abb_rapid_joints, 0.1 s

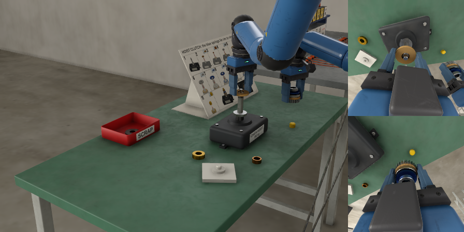R joints -3 11 88 0 -100 2, 508 -196 131, 0 0 -100, 1 -100 0, 57. L joints -24 29 70 0 -99 24, 564 1 178, 0 0 -100, 0 -100 0, 55. Torso joints 842. Base. Camera -528 917 650, 80 -47 -37, -51 -86 -1
T_ROB_R: MoveAbsJ [-2.6,11.4,88.2,-0.1,-99.5,2.2], vmax, fine, tool0;
T_ROB_R: g_MoveTo 57.5;
T_ROB_L: MoveAbsJ [-23.8,29.2,70.0,0.2,-99.0,23.7], vmax, fine, tool0;
T_ROB_L: g_MoveTo 54.7;
Set_torso [842.3];
Set_base [0.0,0.0,0.0];

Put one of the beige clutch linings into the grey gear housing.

T_ROB_R: MoveAbsJ [-2.7,11.4,88.3,-0.1,-99.7,2.3], vmax, fine, tool0;
T_ROB_R: g_MoveTo 47.5;
T_ROB_L: MoveAbsJ [-23.8,29.2,64.9,0.1,-93.8,23.7], vmax, fine, tool0;
T_ROB_L: g_MoveTo 44.9;
Set_base [0.1,0.1,0.0];
